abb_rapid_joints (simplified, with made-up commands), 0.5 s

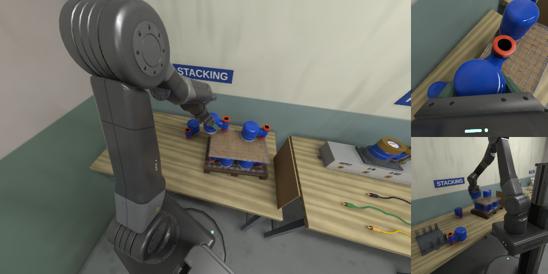R joints 75 31 91 145 -36 63, 176 -524 236, -21 -50 -84, -92 40 0, 87. Torso joints 443. Base. Head -53 49. Camera -123 -65 751, 39 -52 -76, -80 -60 0
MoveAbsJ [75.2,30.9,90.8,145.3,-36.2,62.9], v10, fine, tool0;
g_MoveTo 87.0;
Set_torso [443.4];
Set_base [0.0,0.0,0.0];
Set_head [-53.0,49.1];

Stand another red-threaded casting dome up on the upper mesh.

MoveAbsJ [80.7,32.9,90.0,147.3,-31.6,55.3], v100, fine, tool0;
g_MoveTo 76.9;
Set_base [-0.1,0.1,0.0];
